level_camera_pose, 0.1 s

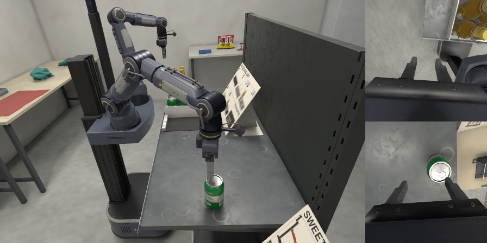R 59 500 566, 0 100 1, -15 1 -99, 84. L -160 376 1631, 0 100 0, -3 0 -100, 40. Base. Camera 652, -4 50 87, 100 7 0
R515625391500600501485501401084 L460594658500600500497500400040 B500500500

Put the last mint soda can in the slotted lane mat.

R516625384500600500484500401084
